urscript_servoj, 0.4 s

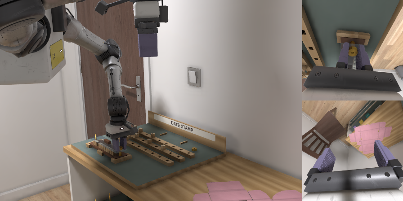R joints 139 75 -120 126 -70 98 -131, 364 -367 1400, 0 0 -100, 0 100 0, 94. L joints 50 54 -113 119 35 -60 -155, 256 256 916, 0 0 -100, -87 -49 0, 20. Torso joints 662. Base. Camera 332 -1241 1513, 4 96 -26, 100 -5 -4
servoj([2.4262, 1.3152, -2.0980, 2.2013, -1.2298, 1.7021, -2.2883]) # right
rq_move(0) # right
servoj([0.8680, 0.9506, -1.9670, 2.0745, 0.6163, -1.0445, -2.7091]) # left
rq_move(200) # left
set_torso([0.662])
set_base([0.000, 0.000, 0.0000])

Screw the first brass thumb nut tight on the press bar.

servoj([0.8682, 0.9494, -1.9664, 2.0739, 0.6175, -1.0453, -2.7094]) # left
rq_move(159) # left
set_base([0.000, 0.000, -0.0001])
